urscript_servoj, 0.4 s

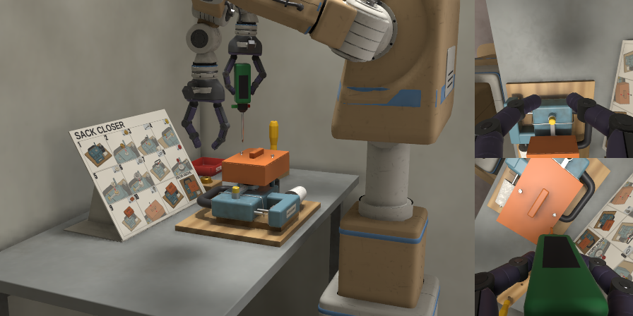R joints 127 5 -117 86 -67 35 138, 425 -111 327, 5 2 -100, 84 54 5, 34, tips 0 -24 144, 0 27 146. L joints 115 22 -115 105 -70 18 -9, 384 196 241, 0 0 -100, 100 0 0, 27, tips 0 22 146, 0 -22 146. Torso joints 597. Base. Camera -222 1372 512, 40 -89 -23, -91 -41 0
servoj([2.2123, 0.0853, -2.0470, 1.4949, -1.1760, 0.6132, 2.4024]) # right
rq_move(186) # right
set_thumb([0.000, -0.024, 0.144]) # right
set_index([0.000, 0.027, 0.146]) # right
servoj([2.0116, 0.3914, -2.0031, 1.8362, -1.2159, 0.3170, -0.1539]) # left
rq_move(200) # left
set_thumb([0.000, 0.022, 0.146]) # left
set_index([0.000, -0.022, 0.146]) # left
set_torso([0.597])
set_base([0.000, 0.000, 0.0000])

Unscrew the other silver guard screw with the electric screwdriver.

servoj([2.2468, 0.2885, -2.1467, 1.5264, -1.2102, 0.6086, 2.3455]) # right
rq_move(216) # right
set_thumb([0.000, 0.017, 0.121]) # right
set_index([0.000, -0.032, 0.105]) # right
servoj([2.0099, 0.3912, -2.0037, 1.8351, -1.2151, 0.3161, -0.1552]) # left
rq_move(199) # left
set_base([0.000, 0.000, 0.0001])
